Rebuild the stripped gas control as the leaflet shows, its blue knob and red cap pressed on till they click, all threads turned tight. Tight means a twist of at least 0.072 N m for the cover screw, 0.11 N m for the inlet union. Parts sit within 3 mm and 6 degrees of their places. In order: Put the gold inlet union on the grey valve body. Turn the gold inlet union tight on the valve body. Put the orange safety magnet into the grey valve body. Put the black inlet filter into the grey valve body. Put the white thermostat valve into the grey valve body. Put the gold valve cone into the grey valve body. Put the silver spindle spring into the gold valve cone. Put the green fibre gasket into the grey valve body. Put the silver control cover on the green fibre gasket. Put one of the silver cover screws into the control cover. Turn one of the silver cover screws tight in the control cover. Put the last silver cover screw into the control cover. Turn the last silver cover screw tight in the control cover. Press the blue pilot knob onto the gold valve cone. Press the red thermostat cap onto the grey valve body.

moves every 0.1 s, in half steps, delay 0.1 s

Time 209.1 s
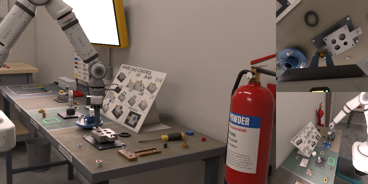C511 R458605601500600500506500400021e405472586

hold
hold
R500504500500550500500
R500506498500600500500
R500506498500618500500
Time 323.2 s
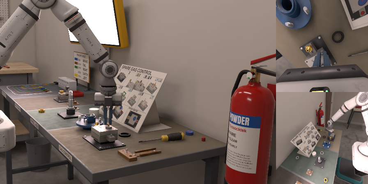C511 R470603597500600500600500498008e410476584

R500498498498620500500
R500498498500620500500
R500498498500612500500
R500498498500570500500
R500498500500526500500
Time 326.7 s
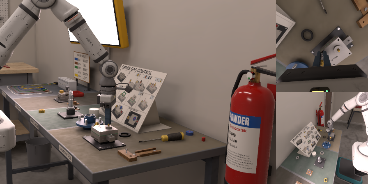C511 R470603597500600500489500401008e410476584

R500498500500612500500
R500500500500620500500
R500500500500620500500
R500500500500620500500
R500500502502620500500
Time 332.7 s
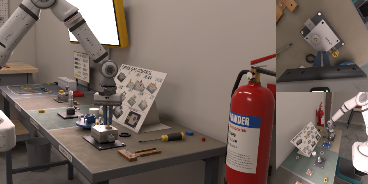C511 R470603597500600500402500521007e410475584

R500498500502610500500
R500498500500612502500
R500498500500610502500
R500498500500610500500
R502498500500610500500
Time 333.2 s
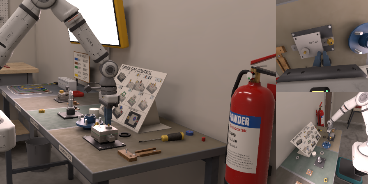C511 R470603597500600500468500595007e410476584

R502498500500610500500
R500498500500610498500
R500498500500610498500
R500498500502612500500
R500498500502612500500
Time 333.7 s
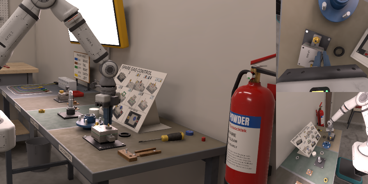C511 R470603597500600499565500576007e410476584

R500498500500610500500
R500498500500610500500
R500498500500612500500
R500500500502604500500
R500500500500564500500
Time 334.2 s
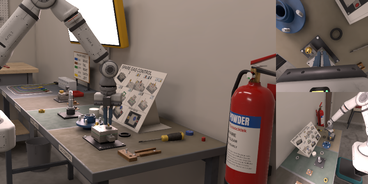C511 R470603597500600500599500483008e410476584

R500500500500524500500
hold
hold
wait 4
R502502500500526500500
R502502500500552500500
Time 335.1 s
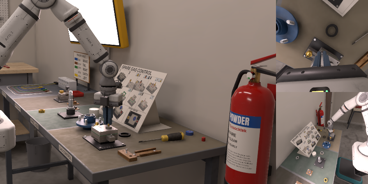C511 R470603597500600500593500465008e410476584

R502502500500564500500
R502502500500560500500
R502500500500538500500
hold
hold
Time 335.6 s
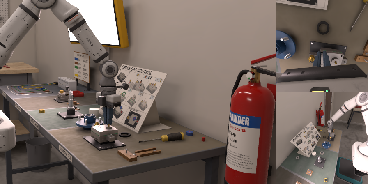C511 R470603597500600500568500427008e410476584

R500500500500518500500
R500500500500532500500
R500500500500524500500
hold
hold
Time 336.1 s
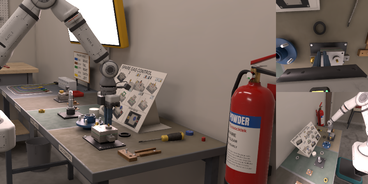C511 R470603597500600500555500417007e410476584

R500500500500500500510
R500500500500500500507
hold
hold
hold
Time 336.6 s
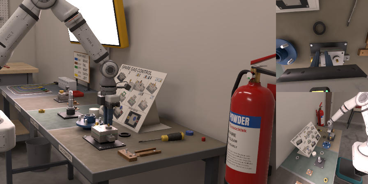C511 R470603597500600500555500416017e410476584

hold
hold
R505476494500490500500
R513456485500476500500
R532458469500446498500
R548474454500416498503
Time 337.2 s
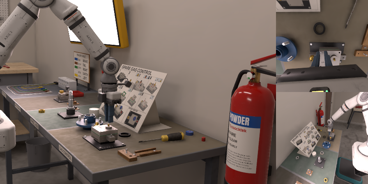C511 R472598596500600500562500421014e408474582

R558486445500404500500
R558490445500400500500
R552492446498400500500
R546494444498400500500
R540496445500400500500
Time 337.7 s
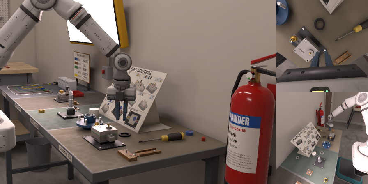C511 R486594582500600500600500496017e414478576

R532498445500400498500
R524500444500400498500
R516502445500398500500
R507504443500400500500
R499506444500400498500
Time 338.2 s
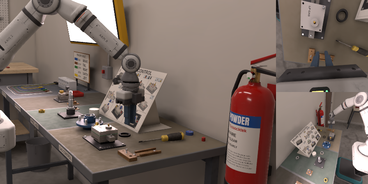C511 R493593567500600500562500578017e419481569

R493508444498400498500
R491510443498400498500
R492518447498406500500
R492526452500416500500
R493536468500444500500
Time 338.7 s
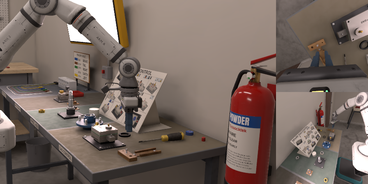C511 R492596551500600500475500597017e419482561

R497542484500472500500
R500528496498490500500
R500510500
hold
hold
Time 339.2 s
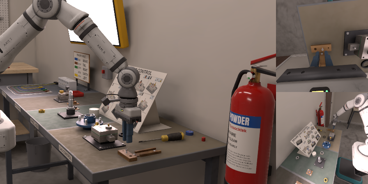C511 R491604547500600500450500586017e422485559

hold
hold
hold
R498516500
R498534502500498500500
R498540502
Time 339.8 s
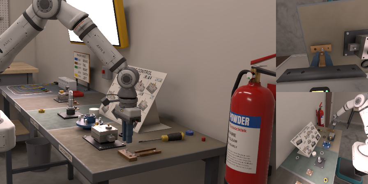C511 R491605547500600500450500586017e423486559

R498532500
R498518500
hold
hold
hold
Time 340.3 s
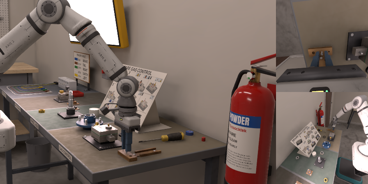C511 R491612547500600500449500586017e426489558

hold
hold
R500500500502500500483
hold
R500500500500500500500
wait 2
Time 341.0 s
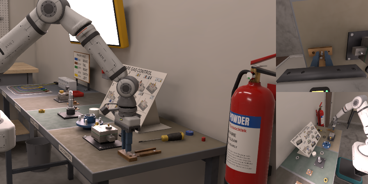C511 R491612547500600501449500586017e426489558

hold
hold
hold
hold
hold
R500482498
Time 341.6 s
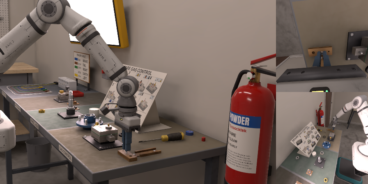C511 R491612547500600500449500586008e426489558

R498464500500496500500
R491454509500476500500
R481458518500454500500
R474466526500432500500
R468472531500416500500
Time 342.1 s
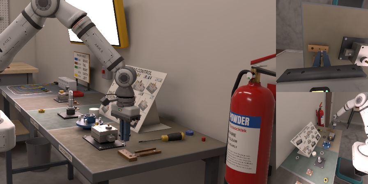C511 R488603550500600500430500571008e421484560

R465476533500410500500
R465480535500408500500
R467482535500408500500
R467482533500408500500
R465484533500408500500
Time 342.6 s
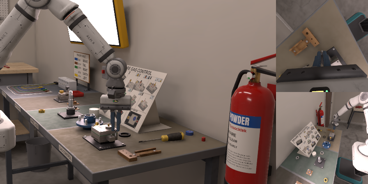C511 R479597559500600500400500494008e413476565

R465486533500408500500
R467490533500408500500
R467492533500410500500
R467492533500410500500
R469494533500414500500
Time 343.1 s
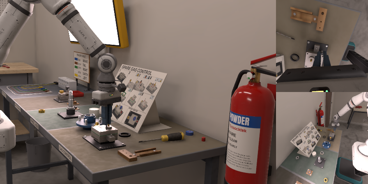C511 R470594568500600500440500420008e405471569

R474506524500432502500
R483516515500456502500
R493512507500478500500
hold
hold
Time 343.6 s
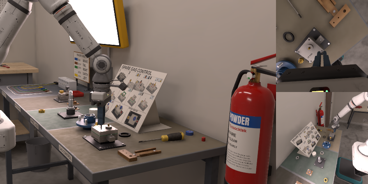C511 R465596573499600500481499402008e403469572

R500500500
hold
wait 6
R498502500
R496508500
R496512500
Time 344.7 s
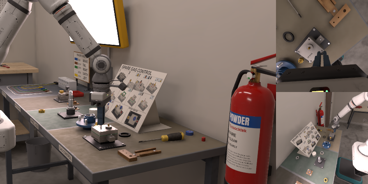C511 R465596573499600500481499402008e403469572

R500514500
R500510500
R500504500
hold
hold
R500508500
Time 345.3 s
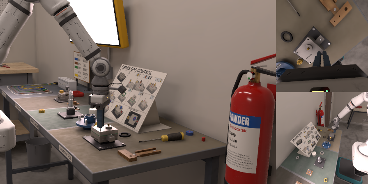C511 R464599573499600500481499402008e404470572

R500516500
R500518500
R500516502
R500510500
hold
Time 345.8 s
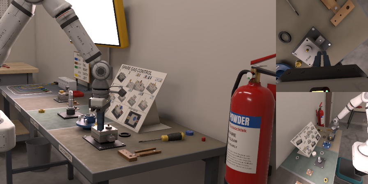C511 R465602573499600500481500402008e407472572

hold
R500502500500550500500
R500502500500600498500
R500502500500618498500
R500502500502620500500
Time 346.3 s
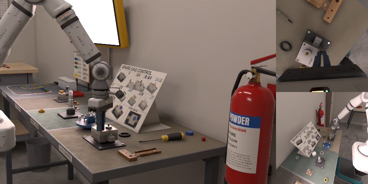C511 R465602573500600500447500415008e407472572

R500502500502620500500
R500502500500620500500
R500502500500622500500
R500502500502622500500
R500502500502620500500
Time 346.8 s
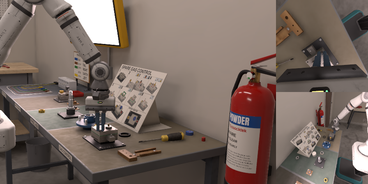C511 R465603573500600500401500510008e407472572

R500502500500620502500
R500502500500622502500
R500502500500620500500
R500502500500620500500
R502502500502620500500
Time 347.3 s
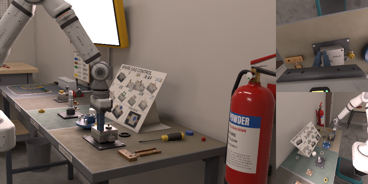C511 R464603573500600500466500594008e407472572

R502502498502620500500
R502502498500622500500
R502502498500622500500
R502502498500620500500
R500502498500620500500
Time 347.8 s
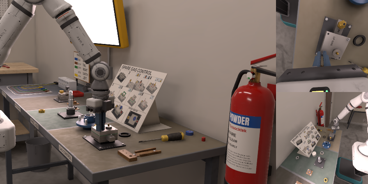C511 R464603574500600500570500571008e407472572

R500502498500620500500
R500502498500620500500
R500502498500622500500
R500502498500622500500
R500502498500620500500
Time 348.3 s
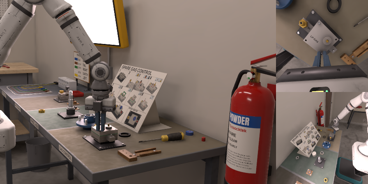C511 R465603574500600500595500467008e407472572

R500502498500620500500
R500502498500612500500
R500502498500570500500
R500502498500526500500
hold
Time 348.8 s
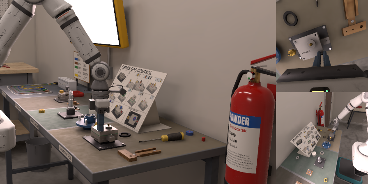C511 R465603573500600500527500404008e407472572

hold
R500500500
hold
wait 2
R500500500500450500510
R500502498500400500507
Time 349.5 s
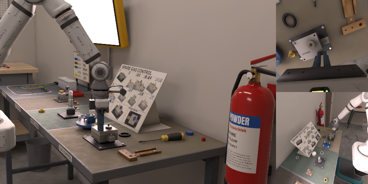C511 R465603573500600500529500404008e407472572

R500502498500382500500
R500500500500382500500
R500498500500380500500
R500500500500380500500
R500500500500380500500
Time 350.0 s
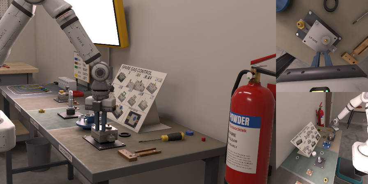C511 R465603573500600500599500483015e407472572

R500500500500380500500
R500498500500380500500
R500500500500380500500
R500500500500380498500
R500500500500380498500
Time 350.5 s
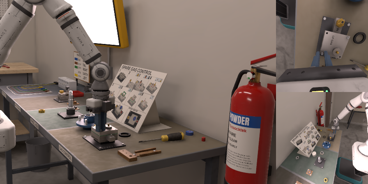C511 R465603573500600500558500582015e407472572

R500498500498382500500
R500500500498382500500
R500500500500380500500
R498500500500380500500
R500500500500380500500
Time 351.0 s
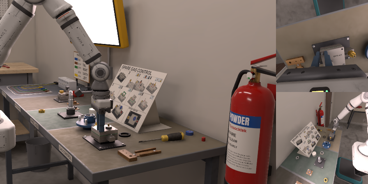C511 R465603573500600500452500588015e407472572

R500500500500380500500
R500500500500380500500
R500498500500380498500
R500498500500380498500
R500500500500380500500
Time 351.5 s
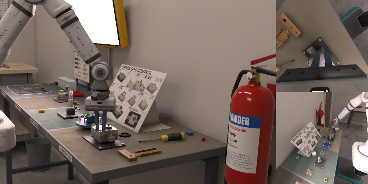C511 R465603573500600500400500494015e407472572

R500500500500380500500
R500500500500382500485
R498500500500382498500
R500500500500396498500
R500498500500480500500
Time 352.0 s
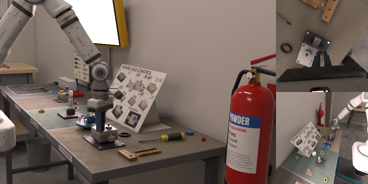C511 R464603573500600500460500408009e407472572

R500498500500570500500
R500498500500612500500
R500498500500618500500
R500498500500620500500
R500498500500620500500
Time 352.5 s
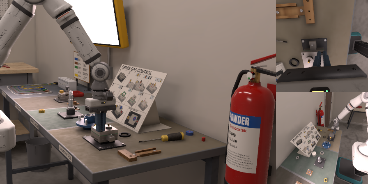C511 R464603573500600500410500456008e407472572

R500498500500620500500
R500498500500620500500
R500498500502620500500
R500498500502620500500
R500498500502620502500
